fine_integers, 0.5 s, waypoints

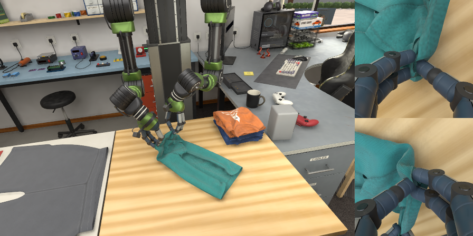R 463 -146 84, -7 14 -99, -56 -82 -8, 0, tips 0 -6 146, 12 7 147, -12 2 146. L 393 -58 83, 30 -13 -94, -66 -74 -11, 0, tips 0 10 146, 12 -7 148, -12 -8 147. Base. Camera 1134 -121 632, -83 9 -55, 15 99 -7
46278,-14606,8368,-28876,8827,1641,0,0,-639,14590,1151,708,14745,-1152,205,14638,39320,-5781,8341,28741,-11171,5253,46,0,1024,14601,1151,-651,14761,-1152,-812,14722,0,0,0

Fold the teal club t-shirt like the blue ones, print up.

47121,-13798,9600,-28892,8945,1535,1,0,1050,13738,1151,-691,14083,-1151,-868,14048,40181,-5049,9530,28687,-10756,5749,0,0,-762,13756,1152,819,14088,-1152,644,14061,3,-8,-4
